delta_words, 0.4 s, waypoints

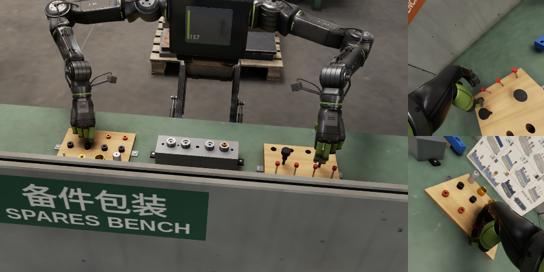R -334 1061 1126, 0 100 0, 18 0 -98, 11, tips 17 29 107, 17 66 108, 6 43 74, -10 40 66, -21 39 59. L 370 930 948, 0 100 0, 7 0 100, 37, tips 15 -21 124, 24 -73 125, 6 -72 125, -10 -40 66, -21 -39 59. Base. Camera 1869, 3 68 73, 100 -4 0

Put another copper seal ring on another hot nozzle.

R right 0 close 8t500505500i500491500m500500500r500500500l501499499 L right 0 close 1t500500500i500500500m500500500r500500500l500500500 B500500500
